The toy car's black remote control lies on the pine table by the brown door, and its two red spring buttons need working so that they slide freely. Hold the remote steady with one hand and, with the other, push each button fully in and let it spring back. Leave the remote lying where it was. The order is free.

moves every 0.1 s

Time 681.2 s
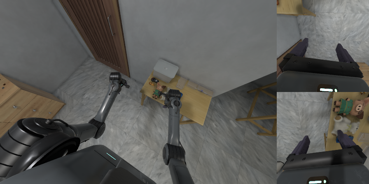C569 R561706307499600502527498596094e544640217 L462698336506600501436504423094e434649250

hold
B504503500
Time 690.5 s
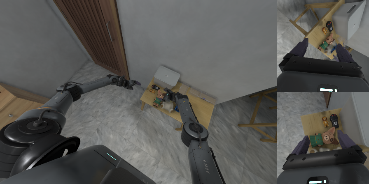C569 R559721330463582543555482582094e563615243 L495713350562577516574436519094e401622297

R505497499501494497500e498499501
R502499500501497498500
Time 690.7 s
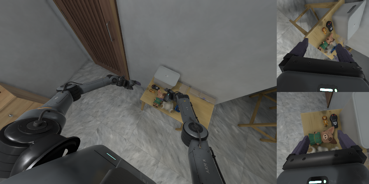C569 R561720330463583542550480584094e562615243 L495713350562577516574436519094e401622297

R502500499
hold
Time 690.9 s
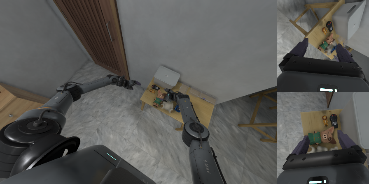C569 R561720330463583542549479584094e563614243 L495713350562577516574436519094e401622297

hold
hold
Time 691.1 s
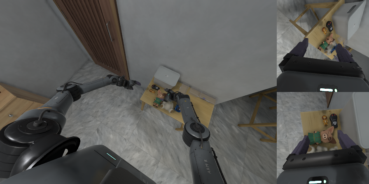C569 R561720330463583542549479584094e564614243 L495713350562577516574436519094e401622297

hold
L500499500
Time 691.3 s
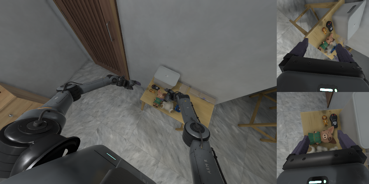C569 R561720330463583542549479584094e564614243 L495713350562577516574436519094e401622297

Re503500500
Re510500499 Le497502501
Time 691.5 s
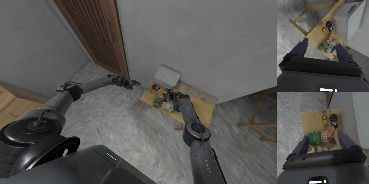C569 R561720330463583542549479584094e564614243 L495712350562577516574436519094e401621297

Re516500498 Le496504502
Re520500497 Le495505502
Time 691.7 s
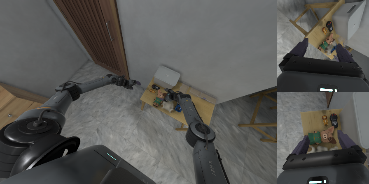C569 R561718330463583542549479584094e567612242 L495711350562577516574436519094e400620298

Re521501496 Le495506502
R500499500e520503496 Le494507502
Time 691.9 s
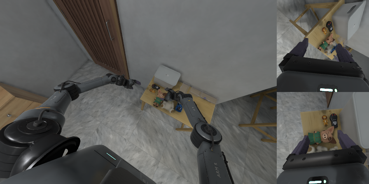C569 R561716330463583542549479584094e572610241 L495708350562577516574436519094e399619298

Re519504496 Le493508502
R500499500e519505496 Le493509502
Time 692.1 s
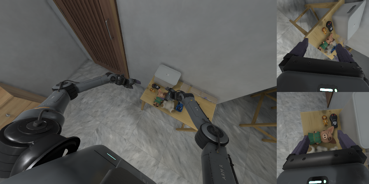C569 R561713330464583542549479584094e576608240 L495705350562577516574436519094e398618298

Re519506495 Le493510502
Re518507496 Le492511502
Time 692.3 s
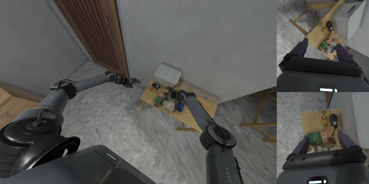C569 R561709330463583542549479584094e580606239 L495702350562577516574436519094e396616299

Re516508496 Le492511503
Re515508496 Le493511503
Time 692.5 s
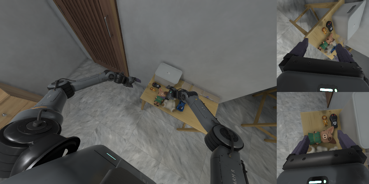C569 R561704330464583542549479584094e584603238 L495697350562577516574436519094e394615299

Re514508496 L500499500e493512503
Re513508497 Le493512502
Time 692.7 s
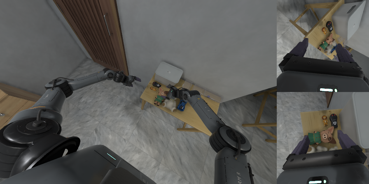C569 R561700330464583542549479584094e587600237 L495693350562577516574436519094e393613300

Re511509497 Le494512503
Re511509497 Le494512503
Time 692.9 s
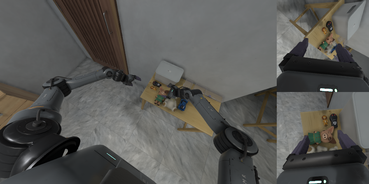C569 R561696330463583542549479584094e590598236 L495688350562577517574436519094e391611300

Re510509497 Le495512503
Re509509497 Le495512503
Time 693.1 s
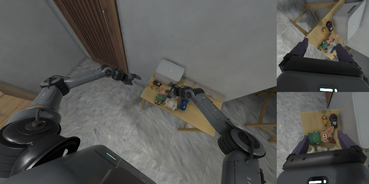C569 R561691330463583542549479584094e592596235 L495684350562577516574436519094e390609301

Re508509497 Le496512503
Re508509498 Le496512503
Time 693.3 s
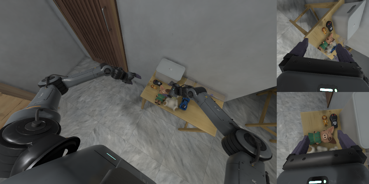C569 R561687330464583542549479584094e594594234 L495680350562577516574436519094e389608301

Re507509498 Le496512503
Re507510498 Le496512503
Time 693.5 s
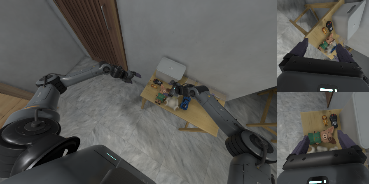C569 R561683330463583542549479584094e596591234 L495676350562577516574436519094e388606302

Re507510498 Le497512503
Re506510498 L501500501e497512503
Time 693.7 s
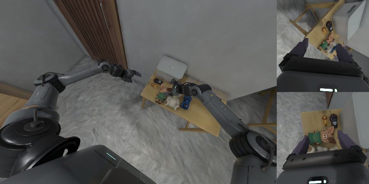C569 R561678330463583542549479584094e598589233 L495671350562577517574436519094e387604302

Re506509498 Le497512503
Re505509498 Le497512503
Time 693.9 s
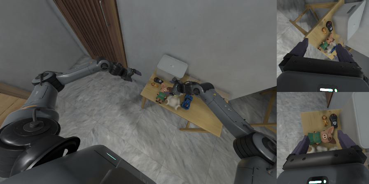C569 R561674330463583542549479584094e599587232 L495667350562577516574436519094e387603303

Re505510499 Le497512503
Re504509499 Le498511502
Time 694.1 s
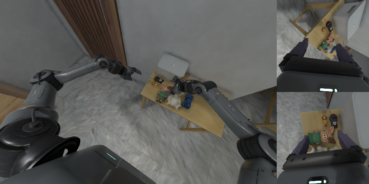C569 R561670330463583542549479584094e600584232 L495663350562577516574436519094e386601304

R500501500e503507499 Le498509502
Re502505500 L500500500e499507502
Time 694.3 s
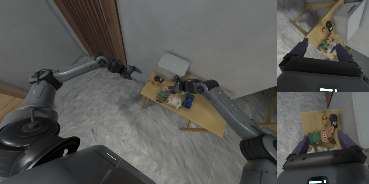C569 R561667330463583542549479584094e601583232 L495660350562577516574436519094e386600304

Re501505500 Le499506501
L500501500
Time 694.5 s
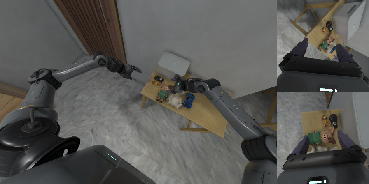C569 R561665330463583542549479584094e602583231 L495658350562577516574436519094e386600304

Re500503500 Le500503501
R500501500
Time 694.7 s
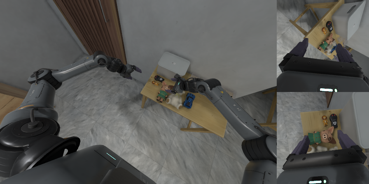C569 R561665330463583542549479584094e602582231 L495658350562577516574436519094e386600304

hold
hold
hold
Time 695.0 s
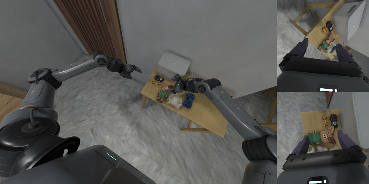C569 R561665330463583542549479584094e602583231 L495658350562577516574436519094e386600305

hold
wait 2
Re500501500 L500500500e499502500
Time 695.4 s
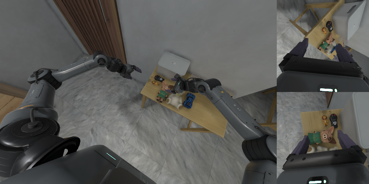C569 R561665330463583542549479584094e602583231 L495658350562577516574436519094e386600305

Re501502500 Le499504501
Re502503500 Le499505501
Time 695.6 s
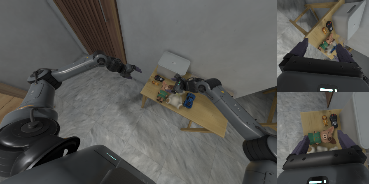C569 R561664330463583542549479584094e602582231 L495656350562577516574436519094e386599305

R500499500e502504499 L500499500e499505501
Re502505499 Le499506502
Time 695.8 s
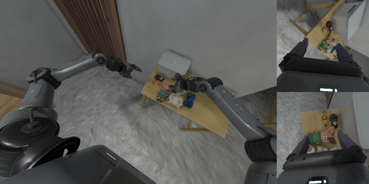C569 R561662330463583542549479584094e602581231 L495655350562577516574436519094e385599305

Re502506499 Le499508502
Re502507499 Le500509502
